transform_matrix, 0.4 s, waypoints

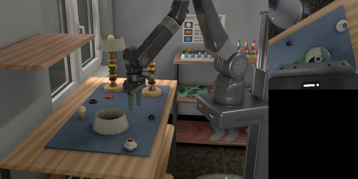R 525 25 132, -1 0 -100, 73 68 -1, 50. Base. Camera 838 1338 699, -22 -91 -34, -97 24 -2
matrix: -0.682 0.732 -0.006 0.525 0.732 0.682 -0.004 0.025 0.001 -0.007 -1.000 0.132; gripper: 0.050
base: 0.000 0.000 0.000

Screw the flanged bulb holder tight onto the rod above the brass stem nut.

matrix: -0.902 0.431 -0.002 0.580 0.431 0.902 0.000 0.168 0.002 -0.001 -1.000 0.080
